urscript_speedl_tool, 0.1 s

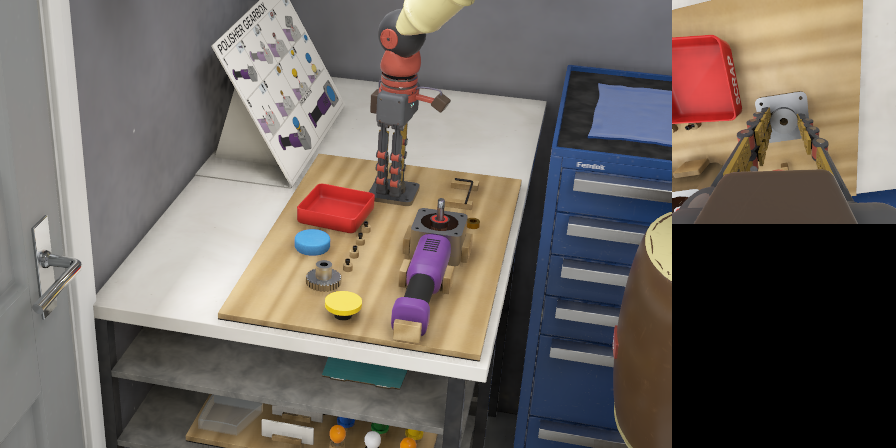R 129 901 1841, 0 100 0, 37 0 93, 42. Base. Camera 943, 1 48 88, 100 -2 0

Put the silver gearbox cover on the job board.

speedl(in_tool([0.004, 0.001, 0.003, 0.00, 0.00, 0.00]), a=5)
rq_move(154)
set_base([0.000, 0.000, 0.00])
